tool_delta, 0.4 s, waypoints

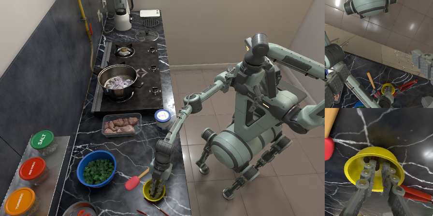R -31 914 328, -16 93 -34, 92 2 -38, 13. L 295 579 558, 0 100 0, 60 0 -80, 116. Camera 1786, 0 74 67, 100 0 0

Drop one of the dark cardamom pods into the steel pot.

R504500502 L500500500
